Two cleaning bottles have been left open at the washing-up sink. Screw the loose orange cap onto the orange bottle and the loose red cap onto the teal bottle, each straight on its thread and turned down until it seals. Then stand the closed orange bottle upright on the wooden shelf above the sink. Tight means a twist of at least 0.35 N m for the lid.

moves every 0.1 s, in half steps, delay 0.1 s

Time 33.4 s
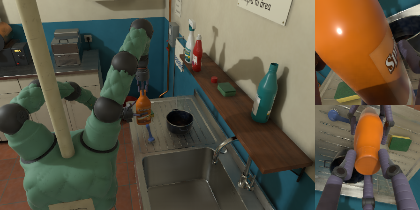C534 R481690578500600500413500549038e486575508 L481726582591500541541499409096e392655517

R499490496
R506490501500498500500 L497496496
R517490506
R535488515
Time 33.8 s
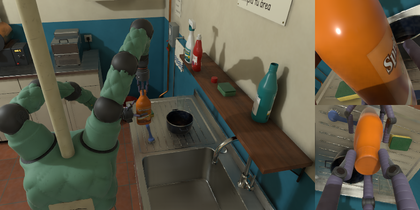C534 R482690578500600500413500549038e486575508 L481726582591500543543500410102e392655517

R554488523
R571484532500498500500
R581482541502494498500
R572474552502484498500
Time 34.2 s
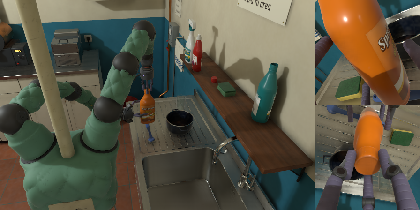C534 R491690583499600499412500548038e490579511 L481726582590500543543500410102e392655517

R559468560502470498500
R536470555502450500500
R524482539502434500500
R519510503502422500500
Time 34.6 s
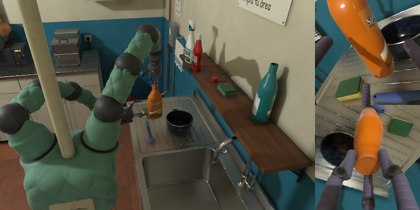C534 R501687592500600500406500534038e491583515 L481726582590500543543500410102e392655517

R520538469500416500500
R520560445500422498500
R519570437500432498500
R514566445500450500500
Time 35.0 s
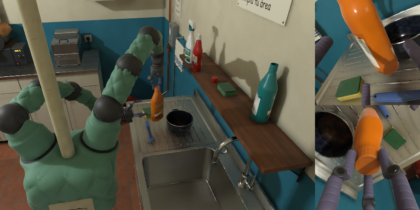C534 R505693590500600500401500488038e494585515 L481726582590500543543500410102e392655517

R509556462500466500500
R503542479500482500500
R499528490
R499514494
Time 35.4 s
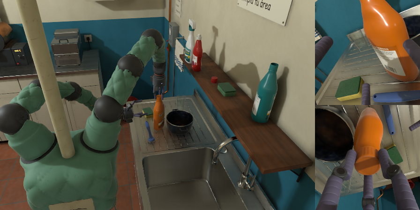C534 R507706583500600500407500464038e497589515 L481726582590500543543500410102e392655517

R497504494
hold
hold
hold
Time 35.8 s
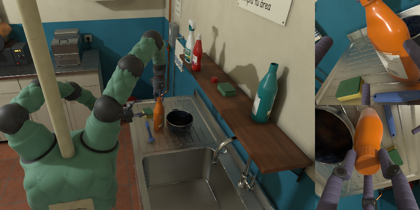C534 R507707583500600500407500464038e497589516 L481726582590500543543500410102e392655517

hold
R498500498500500500525
hold
hold
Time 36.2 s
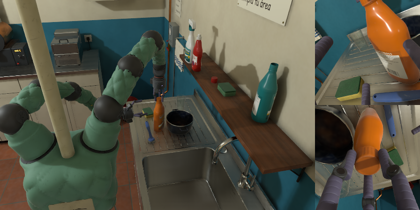C534 R507707583500600500407500464038e497590516 L481726582590500543543500410102e392655517

hold
hold
R497496496
R497486494
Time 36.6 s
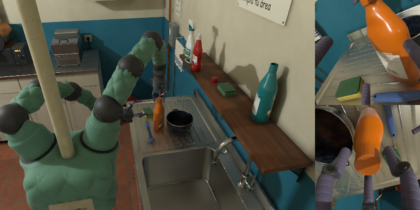C534 R507708583500600500407500464063e497590516 L481726582590500543543500410102e392655517

R499472494
R506448487502504498500
R517428477503512495500
R532412459507522493500
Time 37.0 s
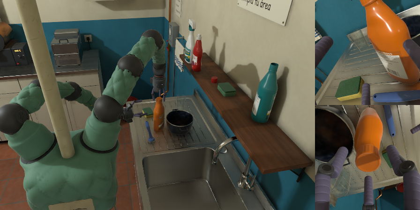C534 R507705583500600501407500465063e497587514 L481726582590500543543500410102e392655517

R548404440510534488503
R566400424514544486500
R576400414518550483504 L499494494
R582402407520554485500 L505492489500502502500
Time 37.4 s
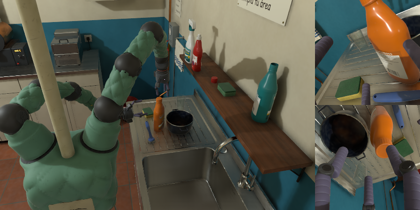C534 R515690575507600506402508481063e497575502 L481726582590500543543500410102e392655517

R581404405522556485506 L511486480499506506500
R583404403524556486500 L527476464499512510500
R583404403524554486500 L541466446498520514500
R583404403527554488500 L558456427496526517500
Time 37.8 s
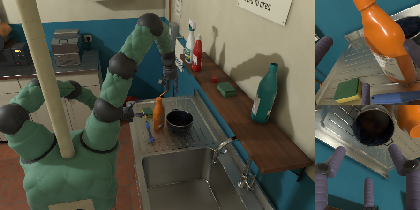C534 R529674559519597515403517515069e495563482 L483725579592502540540500408102e393652517

R583404403529552490500 L566448414497532519500
R583402405531552491500 L573444405496536517500
R583402403531552491504 L573442403496538515500
R583402403531552493500 L575442402496540513500
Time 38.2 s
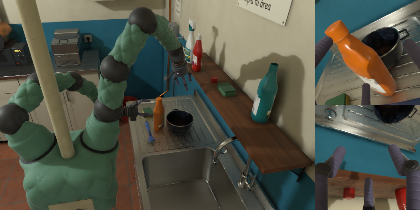C534 R544658543530592523413516547069e489555464 L494717566596512524524502403102e398639516

R583404403530552496505 L573442403497540508500
R583402403526552498500 L575440402497542505500
R583404403522552501506 L573440403496542503500
R583404401519552503500 L573440403496542499500
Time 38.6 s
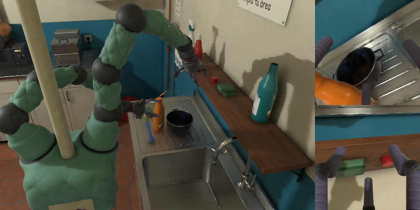C534 R558642528541587529432507573069e480550452 L507708550598518501501501400102e406629513

R583404401515552504507 L573440403497542496500
R582404399515552506500 L572440401497540492500
R582404399515552504500 L573438403496540488500
R582404399515552504500 L573438403494540485500
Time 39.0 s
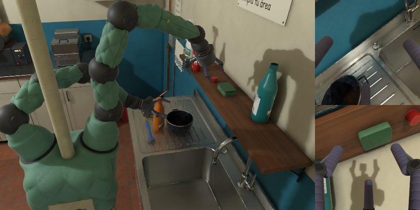C534 R573626511547585524458497590076e474547450 L520698534596517477477499403102e414625509

R582404399515552504503 L571438403493538483500
R583404401516552502500 L564442410493534483500
R582404399516552502500 L555448421493528483500
R580404399516552500500 L542460439496520484500
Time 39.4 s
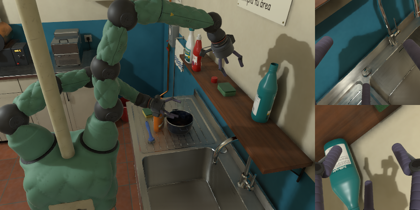C534 R587611495551584518487487598079e475546453 L533689518590508456456499410102e424628503

R579404402516550500500 L526470458496514488500
R574412408516546498500 L513482476
R565424418516540496503
R547442437512532496500 L499494494
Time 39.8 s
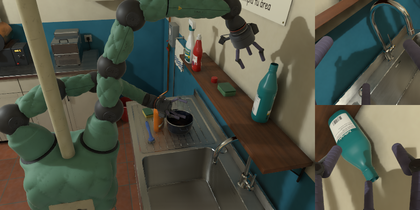C534 R602595479554583511516477596079e482548456 L539684510585501448448500415102e429632499

R532458455508522497500
R516474473
R506486487502506498500
hold
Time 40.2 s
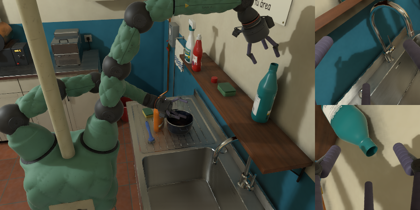C534 R609587471557582507530472591082e487549457 L540683510585500447447500415102e430632499

hold
hold
hold
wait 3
R495498495
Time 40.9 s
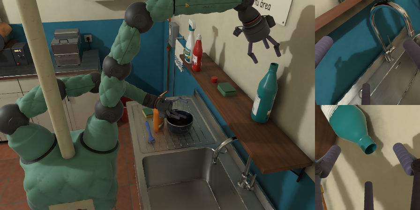C534 R609587471557582507530471591082e487549457 L540683510585500447447500415102e430633499

hold
hold
hold
R503508495
R509524495
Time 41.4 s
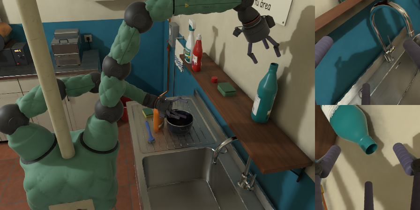C534 R609587471557582507530471591082e487549457 L539683510585500447447500415102e430632499

R519544493
R527556494500500502500
R530558496
R530552498
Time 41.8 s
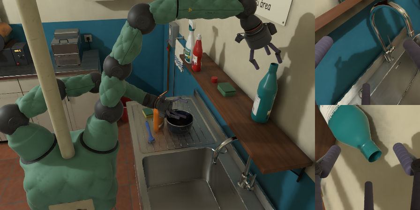C534 R613595470557582507530471591082e490551457 L539683510585500447447500415102e430633499

R524538499
R516526498
R508514497
hold
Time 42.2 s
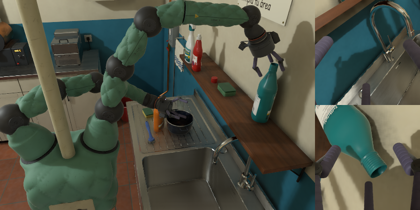C534 R617602471556582507530472591082e495553458 L540683510585500447447500415102e429632499

hold
R497498496500500500460
R497498496500500500460
R497496496500500500460
hold
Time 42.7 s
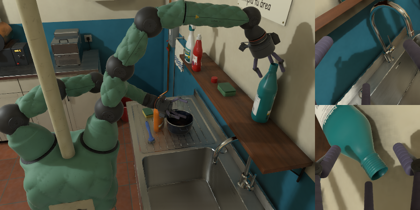C534 R617603471556582507530472591082e495553458 L540683510585500447447500415102e429632499

R497496496500500500460
R497496496500500500460
R497496496500500500473
hold
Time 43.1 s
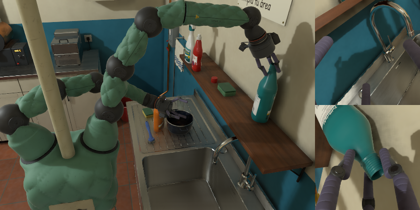C534 R617603471556582507530472591042e495553458 L540683510585500447447500415102e429632499

hold
R497498496
hold
hold
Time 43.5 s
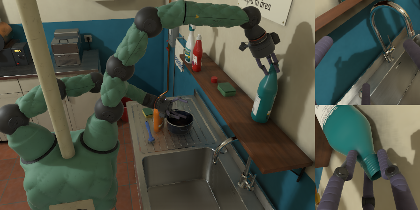C534 R617602471556582507530472591035e495553458 L539683510585500447447500415102e429632499

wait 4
R497494494
R497488494
R495474495
R489462495502498498500
R471450498502490498500
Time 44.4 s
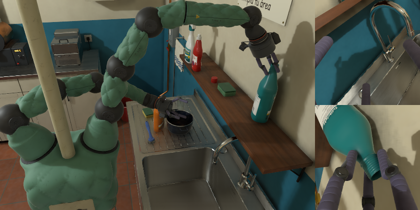C534 R617602470555583507531472591035e495553458 L540683510585500447447500415102e430632499

R447452498501484496500
R417458498500474498500
R397470499500466498500
R383480499500460500500
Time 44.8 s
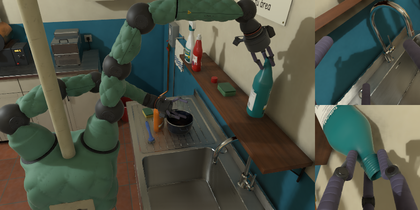C534 R608595471556582513520471594035e488550457 L540683510585500447447500415102e429632499

R377488500500458500500
R373490500498456500500
R371492503498456500500
R375498504500456500500
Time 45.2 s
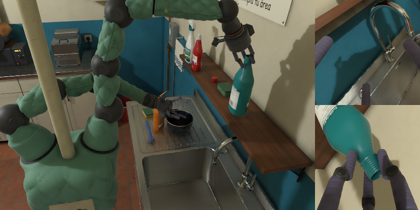C534 R588594471551582526496471596035e471545458 L540683510585500447447500415102e429632499

R382508507500456500500
R397532515500456500500
R414556523500454500500
R436586534500454502500
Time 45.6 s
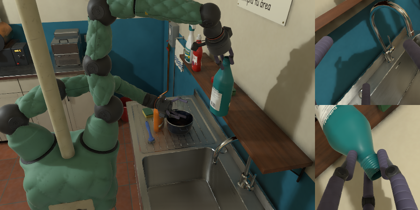C534 R568599474542582540469472591035e455545462 L539683510585500447447500415102e430633499

R451608539500456502500
R460622546500456502500
R461626548500456502500
R461628548500456502500
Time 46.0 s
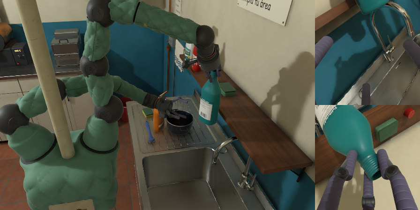C534 R561620482530582549447472580035e458546459 L540683510585500447447500415102e430633499

R461626548502456502500e573506485
R464616544502458502500
R469602539501464504500
R478576527500472502500
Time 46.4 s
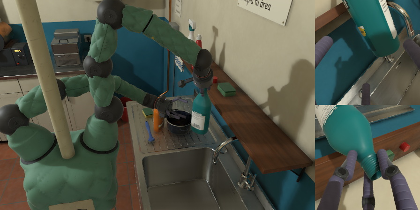C534 R555641491517582555429472565035e468547456 L540683510585500447447500415102e430633499

R483550519500482502500
R487524508500490500500
hold
hold
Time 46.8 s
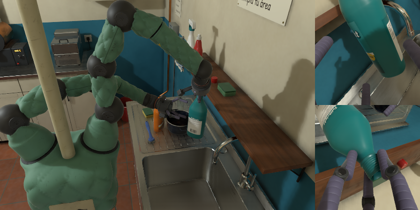C534 R553648494512582555424472559035e473548456 L540683510585500447447500415102e429632499

hold
R499494494502500500500
hold
hold
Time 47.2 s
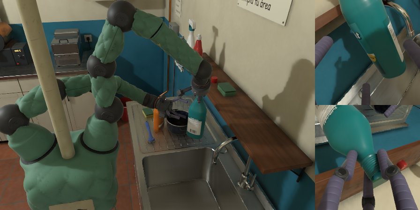C534 R553649494512582556424472558035e473548456 L540683510585500447447500415102e430633499

hold
R487492506
R476492518
R462492528502502500500
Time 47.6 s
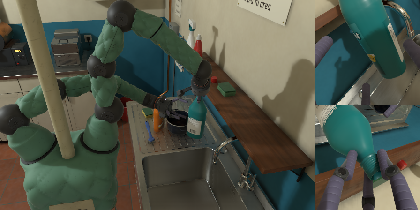C534 R553649494512582556424472558035e473548456 L540683510585500447447500415102e430633499

R451492535
R443492537502502502500
R440492535
R440492531
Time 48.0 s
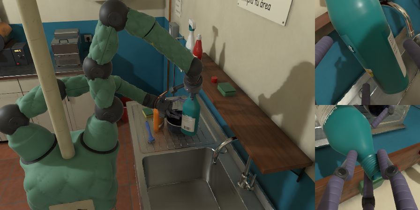C534 R545649501513582555425472559035e467547454 L539683510585500447447500415102e430633499

R444492530
R449492526
R458492520
R473492512
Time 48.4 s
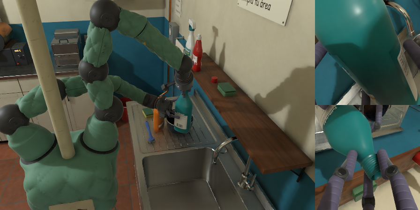C534 R536648506513582555425472560035e461546450 L539683510585500448448500415102e429633499

hold
hold
L497498494500500500464
hold
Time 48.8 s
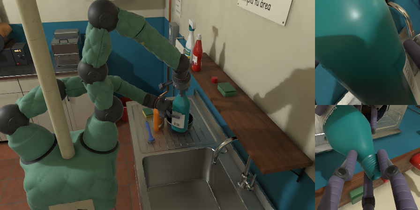C534 R534648508512582555425471559035e460546448 L540683510585500447447500415102e430633499

hold
L497496496
hold
hold
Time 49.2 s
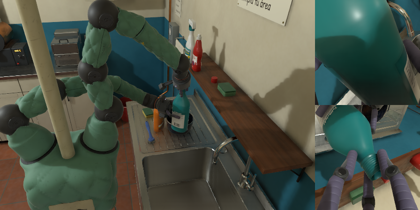C534 R534649507512583555425472560035e460546448 L539683510585500447447499415096e430633499

hold
hold
R496494499502500500540
R496494499502500500540
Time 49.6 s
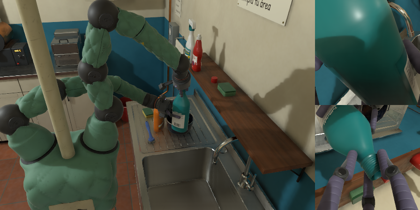C534 R534649507513582555425472560035e460546448 L540683510585500447447499415096e430633499

R496494499502500500540
R498492498502500500540
R495496497502500500536
R495496495
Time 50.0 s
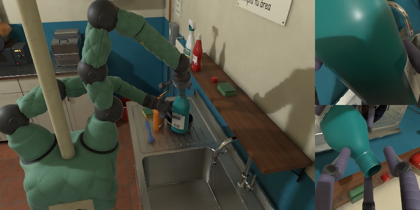C534 R534648508513582555425472560064e459546448 L539684510585500447447500415096e430633499

R494490489
R493478483500498500500
R495462477498496498500
R500448474497490492500
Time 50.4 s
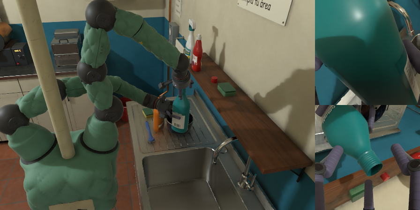C534 R534646506513582556424472559076e458546448 L540684510585500447447500415096e430633499

R512444486489478479500
R529450504483462466496
R549462533473444451500
R567476557465430442493
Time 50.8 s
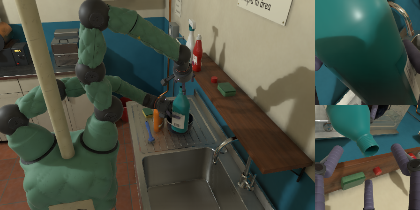C534 R537638505516584552414486548076e454545447 L539684510585500447447500415096e430633499

R577484574459420437500
R581486581454416436500
R581488585453414440500
R579488586452410446495
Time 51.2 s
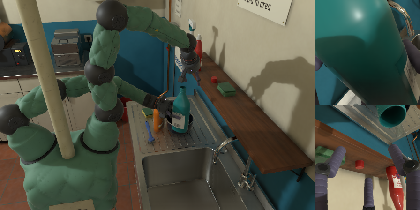C534 R550636518525588540403526502069e467546446 L540684510585500447447500415096e430633499

R579488586453408456500
R579490586452404464497
R579490586454402472500
R579492584453400481500
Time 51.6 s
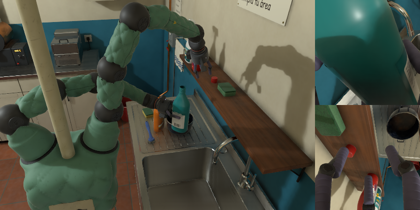C534 R564635533528591529428540444061e483550456 L540684510585500447447500415096e430633499

R577494584456400486500
R574498578458402492496
R565510569462410500500
R555522559465418507500
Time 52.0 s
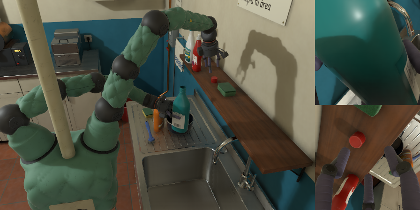C534 R577634547521596518476523406057e500559473 L540684510585500447447500415096e430633499

R543536542468430517500
R531546530473442522500
R521544517479460521500
R511536506484474516500
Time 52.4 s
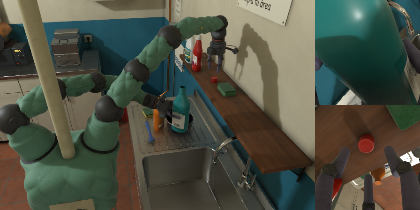C534 R585641556506600505514504401057e514577491 L540684510585500447447500415096e429632499

R502520500491486509500
hold
hold
hold
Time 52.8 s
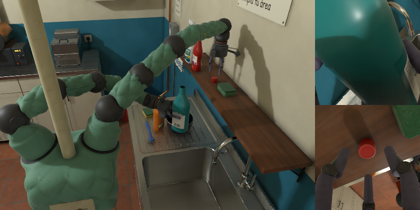C534 R587645557500600500523500403057e519589498 L540684510585500447447500415096e429632499

hold
hold
R495508497
R493518497
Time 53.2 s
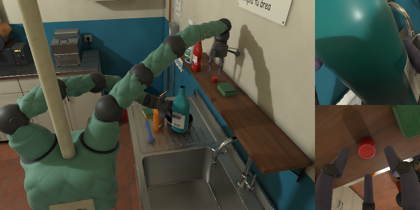C534 R587645557500600500523500403057e520589498 L540684510585500447447500415096e429633499

R492534499
R492544501
R492546499
R494542499
